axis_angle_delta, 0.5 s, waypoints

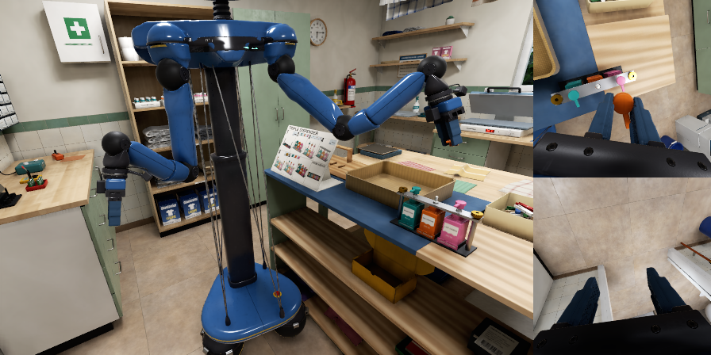R 327 -471 181, 22 -23 -95, 96 20 18, 69. L 629 521 340, 33 18 -93, 92 -26 27, 26. Base. Camera 1142 -285 555, -87 33 -36, 38 92 -5

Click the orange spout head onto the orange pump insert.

right position: 0.0 0.0 0.0
left position: -0.9 -0.7 -12.8; rotation: 0.06 1.00 0.03 13.8; gripper: 0.0
